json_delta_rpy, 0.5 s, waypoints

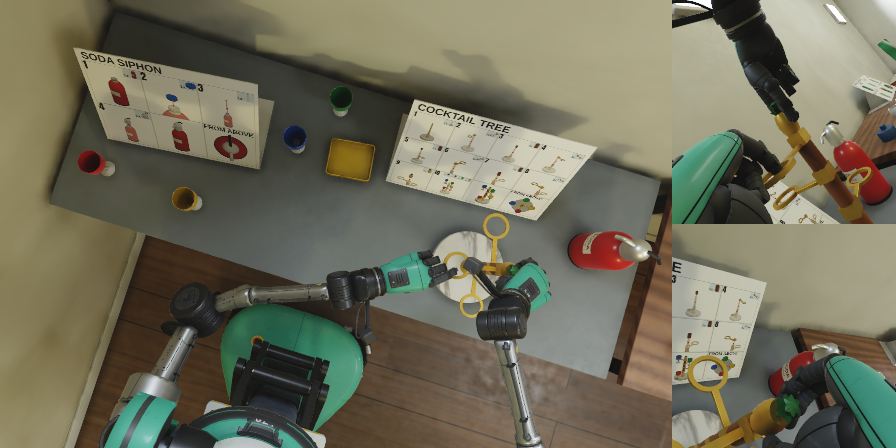R 533 -386 361, 1 0 -100, 76 -65 1, 20, tips 17 31 123, 22 74 126, 6 58 123, -10 43 56, -22 41 51. L 499 -260 292, 35 -61 -71, -36 61 -71, 39, tips 15 -9 124, 15 -83 125, 7 -44 74, -10 -40 66, -21 -39 59. Base. Camera 469 -32 1414, 6 1 -100, 29 -96 1

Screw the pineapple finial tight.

{"right": {"position": {"x": 0.7, "y": 4.2, "z": -0.1}, "rotation": {"roll": 0.3, "pitch": 0.2, "yaw": 0.8}, "grip": 0.61, "thumb": {"thumb_x": -2.1, "thumb_y": -17.2, "thumb_z": 1.1}, "index": {"index_x": 2.0, "index_y": 11.1, "index_z": -1.1}, "middle": {"middle_x": 0.0, "middle_y": 26.9, "middle_z": 1.9}, "ring": {"ring_x": 0.1, "ring_y": -1.9, "ring_z": 7.7}, "little": {"little_x": 0.0, "little_y": -2.3, "little_z": 5.9}}, "left": {"position": {"x": 0.8, "y": 1.2, "z": -0.2}, "rotation": {"roll": -0.3, "pitch": 0.3, "yaw": -0.4}, "thumb": {"thumb_x": 0.1, "thumb_y": -0.3, "thumb_z": -0.1}, "index": {"index_x": -0.1, "index_y": -0.1, "index_z": 0.0}, "middle": {"middle_x": 0.0, "middle_y": 0.7, "middle_z": -1.6}, "ring": {"ring_x": 0.0, "ring_y": -0.1, "ring_z": -0.6}, "little": {"little_x": 0.2, "little_y": 0.4, "little_z": -0.3}}, "base": {"forward": -0.1, "left": 0.3, "turn_left": 0.0}}
